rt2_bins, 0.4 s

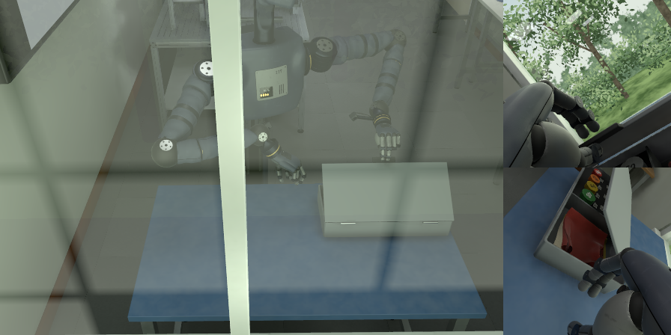R 356 -39 152, 0 0 -100, 50 87 0, 36, tips 15 21 124, 23 72 126, 7 73 125, -10 40 66, -22 39 60. L 452 284 213, 62 -26 -74, -68 29 -68, 12, tips 15 -33 124, 23 -60 125, 6 -60 125, -10 -40 66, -22 -39 59. Base. Camera 1601 -699 1272, -74 31 -60, 39 92 -2

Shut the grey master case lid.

0 128 128 128 128 128 128 158 128 128 128 128 128 128 128 128 128 128 128 128 128 128 128 111 135 97 118 105 129 231 128 128 128 128 128 128 128 128 128 128 128 128 128 128 128 128 128 128
